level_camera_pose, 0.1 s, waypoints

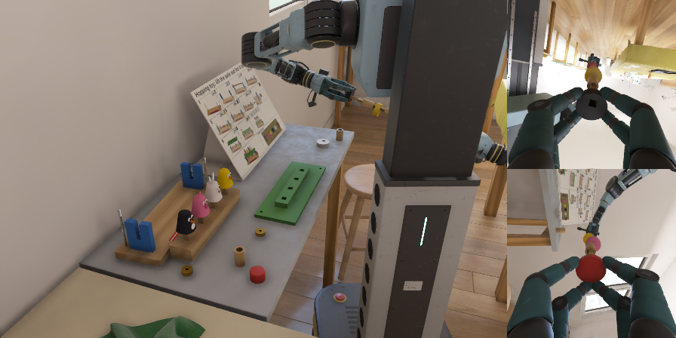R 587 541 1220, -81 -23 54, 16 -97 -18, 28, tips 19 -23 130, 19 21 130, -19 5 130, -19 -4 131. L 310 461 1389, 82 21 -53, 50 19 85, 21, tips 19 18 130, 19 -19 130, -19 -20 130, -19 21 130. Base. Camera 631, -1 47 88, 100 3 0
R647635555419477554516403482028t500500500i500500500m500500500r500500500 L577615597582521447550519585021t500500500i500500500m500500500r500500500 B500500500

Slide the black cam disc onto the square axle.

R647635555419477553517403483013t499533483i508452461m500457456r500544453 L583617594582521447550519585005t499491497i500516494m500518493r500482493
